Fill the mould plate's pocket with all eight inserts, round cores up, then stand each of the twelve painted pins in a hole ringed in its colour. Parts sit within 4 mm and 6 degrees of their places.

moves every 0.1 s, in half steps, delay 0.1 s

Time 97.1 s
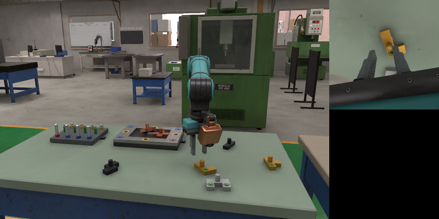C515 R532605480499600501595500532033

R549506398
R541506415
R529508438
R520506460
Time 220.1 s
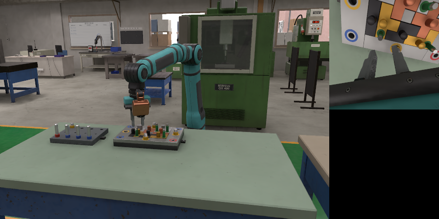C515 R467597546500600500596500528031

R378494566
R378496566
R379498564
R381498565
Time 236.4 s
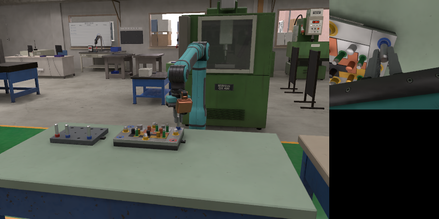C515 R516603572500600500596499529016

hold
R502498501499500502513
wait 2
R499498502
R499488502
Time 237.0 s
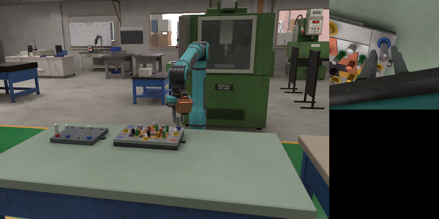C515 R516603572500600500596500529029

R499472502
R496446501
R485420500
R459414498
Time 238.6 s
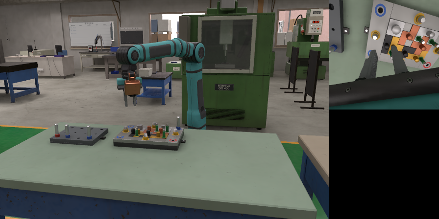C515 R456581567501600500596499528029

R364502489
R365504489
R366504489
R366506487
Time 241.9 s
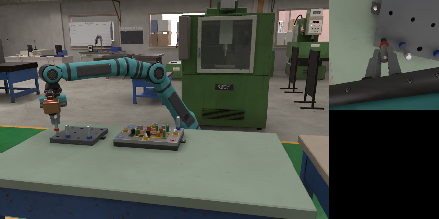C515 R372597558500600500596500528014

R589412487
R611430483
R622452482
R629462480
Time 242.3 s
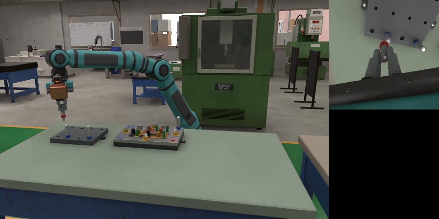C515 R385581556500600500596500528014

R631470481
R633476479
R633480479
R633484479
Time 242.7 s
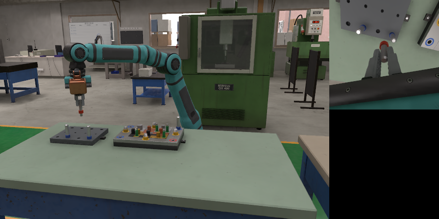C515 R407576552500600500596500528014

R633488479
R633492479
R633494479
R633496479
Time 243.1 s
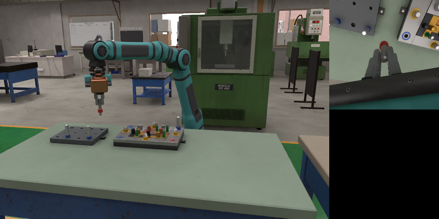C515 R431574549500600500596500528014

R633500479
R633504479
R633506479
R633510479
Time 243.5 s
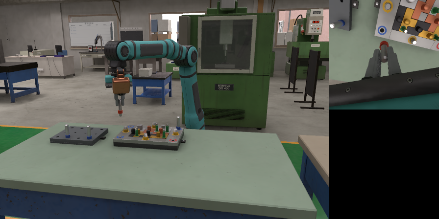C515 R454575545500600500596500528014

R633514479
R631520481
R631524481
R629530480
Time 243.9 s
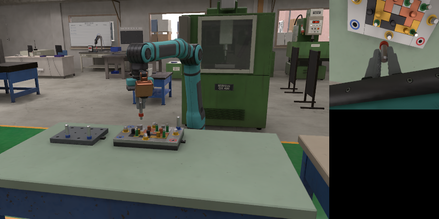C515 R477578541500600500596500528014

R625538481
R616548482
R596558485
R574560491
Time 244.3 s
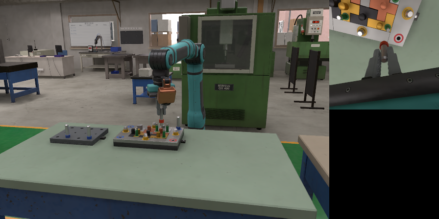C515 R499584537500600500596500528014

R545552495
R523540499
R508522500
hold
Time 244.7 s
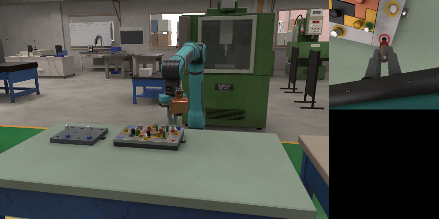C515 R509594535500600500596500529014

hold
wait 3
R499498504
R497498503
hold
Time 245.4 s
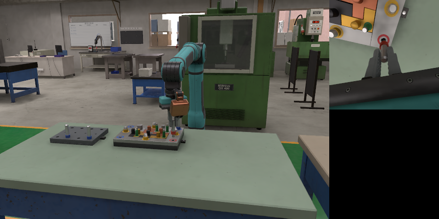C515 R509596535500600500596500528014

hold
hold
R499502502
R499508502
R499512502
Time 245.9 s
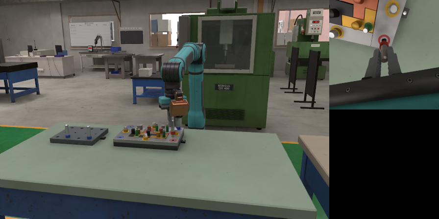C515 R508596535500600500596500528014

R499514502
R502512501
R502512501
R502510501
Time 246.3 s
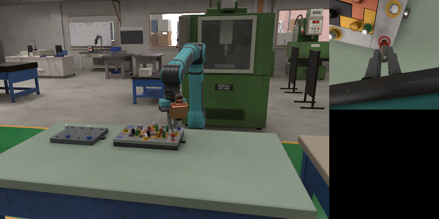C515 R508599535500600500596500528014

R499512502
R499512502
R499512502
R499508502
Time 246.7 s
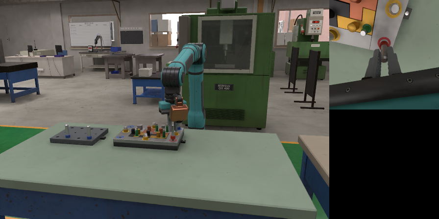C515 R508601535500600500596500528014

R499506502
hold
hold
hold
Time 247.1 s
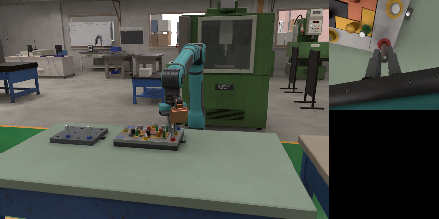C515 R508603535500600500596500528014

R499498502499500502517
hold
hold
hold
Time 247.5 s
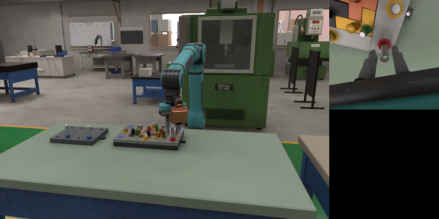C515 R508603535500600500596500528031

R501488502
R501472502
R498448501
R491424503
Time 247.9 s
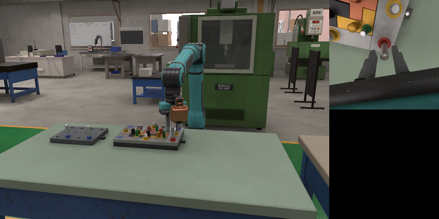C515 R508601535500600500596500528031

R467414507
R433420514
R401440518
R380458523
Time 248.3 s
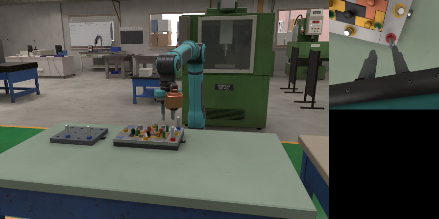C515 R501587536500600500596500528031

R374470523
R372478524
R370484524
R370488524
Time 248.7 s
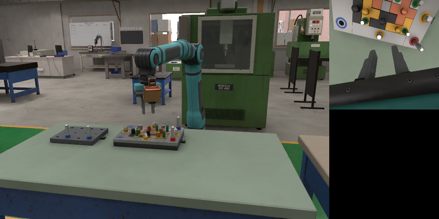C515 R479582540500600500596500528031

R370492524
R372494523
R372498522
R372500523
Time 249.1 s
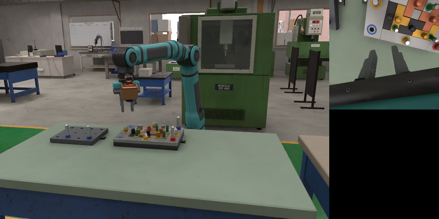C515 R456581544500600500596500529031

R372502524
R372504524
R372506522
R372512522
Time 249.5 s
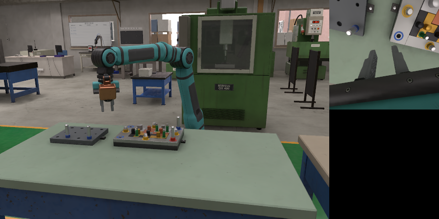C515 R433582548500600500596500528031

R374516523
R374518523
R377522522
R377528522
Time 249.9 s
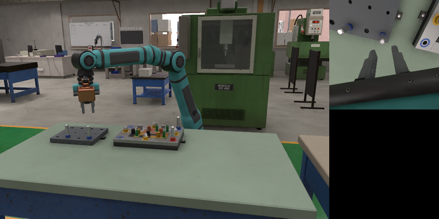C515 R411585552500600500596500529031

R383540522
R392556520
R416568517
R449576510
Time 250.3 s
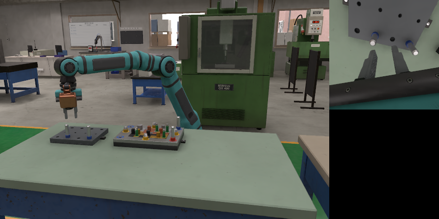C515 R390593555500600500596500528031

R479570506
R497556503
R501534502500500500500
R502514501
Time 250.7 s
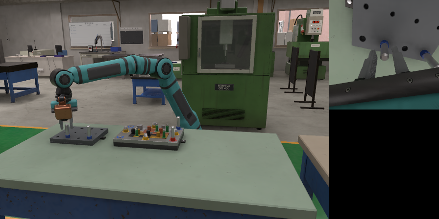C515 R385605556500600500596500528031

hold
hold
R504496501
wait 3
R504496499
hold
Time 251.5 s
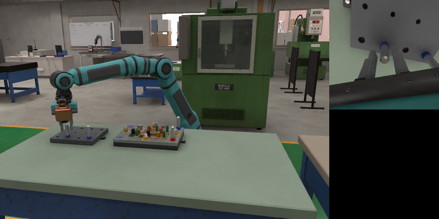C515 R385607556500600500596500528031

hold
R504496501
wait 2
R502496501500500500482
hold
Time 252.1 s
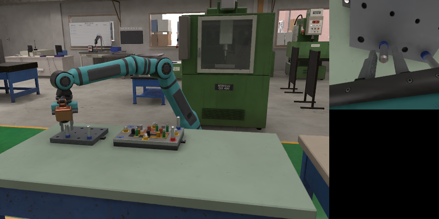C515 R386606556500600500596500528031

hold
hold
R501488502
R501470502
R509446505
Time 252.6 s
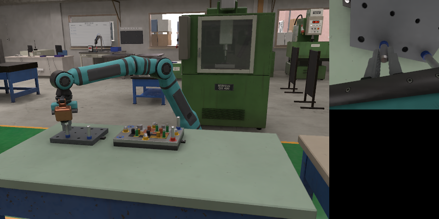C515 R385606556500600500596500528016

R522426509
R551426519
R586446534
R613470546
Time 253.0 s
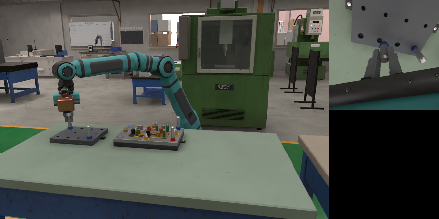C515 R390595558500600500596500529016

R628484553
R630492553
R633496552
R631496552
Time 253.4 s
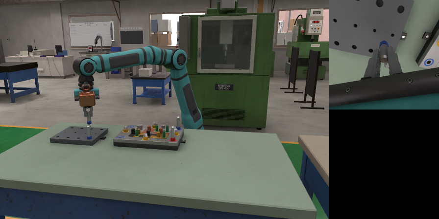C515 R412593566500600500596500529016

R632498554
R630498553
R630502553
R623504549
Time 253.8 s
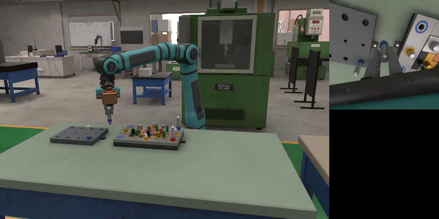C515 R435593576500600500596500528016

R610506543
R588508534
R563510525
R537508515
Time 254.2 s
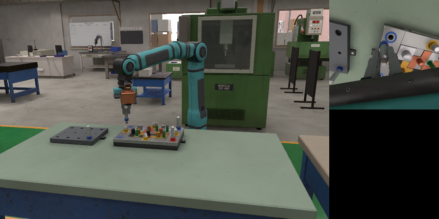C515 R453595583500600500596500528016

R519504508
hold
hold
R501496502
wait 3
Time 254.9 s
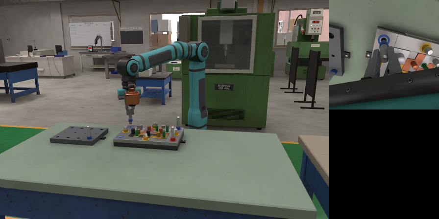C515 R456596584500600500596500528016

R502502501
R502506501
R502510501
R502512501
R501512502
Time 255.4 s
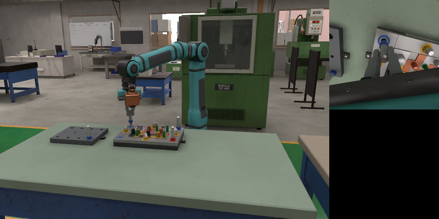C515 R456597584500600500596500528016

R501512502
R501512502
R502512501
R502512501
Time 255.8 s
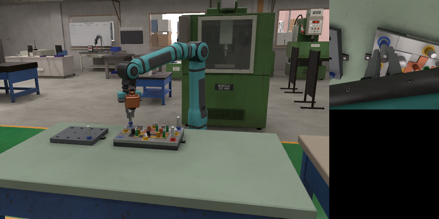C515 R456600584500600500596500528016

R502512501
R502508501
R502504501
hold
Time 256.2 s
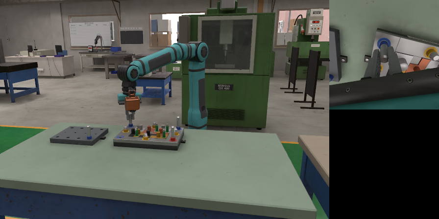C515 R456603584500600500596500528016

hold
hold
R502498501500500500515
hold
hold
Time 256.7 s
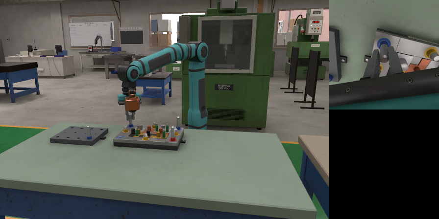C515 R456603584500600500596500528028

hold
R501488502
R501472502
R498446499
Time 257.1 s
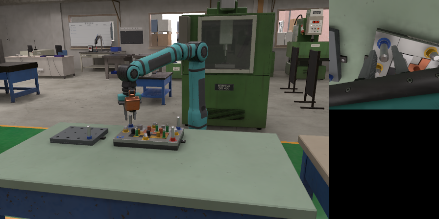C515 R456602584500600500596500528031

R490418491
R469408476
R440416455
R415440435
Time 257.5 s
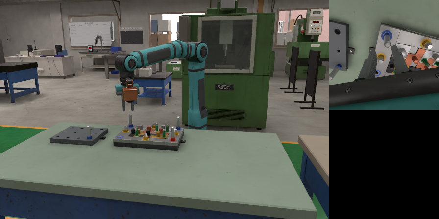C515 R453589582500600500596500528031

R400462422
R395482419
R393498418
R392516420
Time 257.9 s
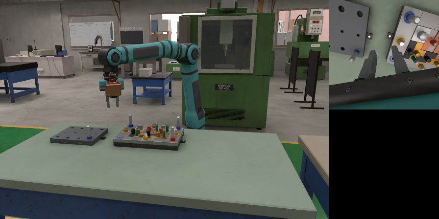C515 R435582568501600500596499528031

R396532421
R408554429
R424578440
R447594459
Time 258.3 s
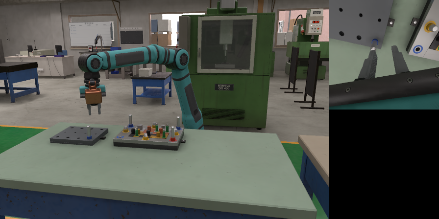C515 R417589555501600501596499528031

R473598479
R493584494
R502560501
R504538501
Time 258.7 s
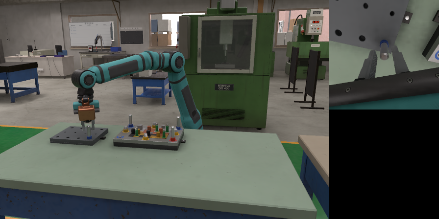C515 R412606551501600501596499528031

hold
hold
hold
hold
R502496501500500500469
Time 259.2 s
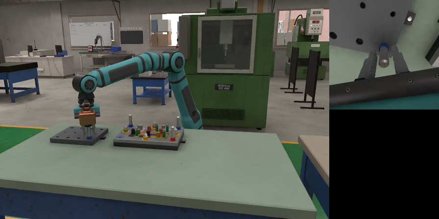C515 R412609551500600500596500528031

hold
hold
hold
R501490502
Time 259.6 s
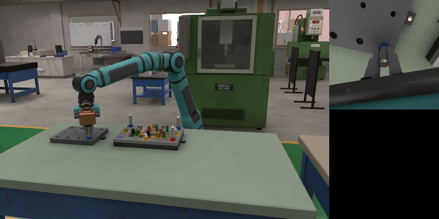C515 R412609551500600500596500528016

R501480502
R501468502
R501456502
R501450502
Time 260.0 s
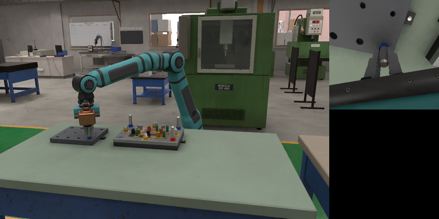C515 R412609551501600501596499528015

hold
hold
hold
hold
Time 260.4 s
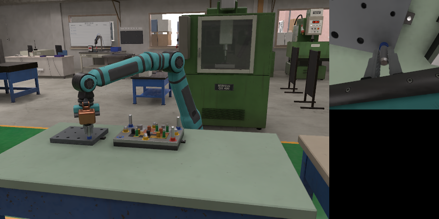C515 R412608551500600501596499528016

R510460503496500507500
R513460504495498511500
R496462499499498496500
R480462496506498481500
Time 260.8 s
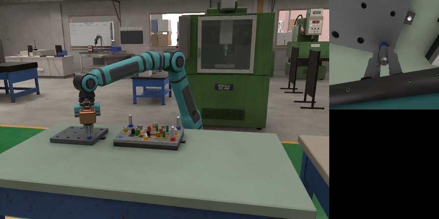C515 R412608551498600499596502528016

R499462502501500498500
R521464508494500521500
R506466502496500507500
R485466495506498481500
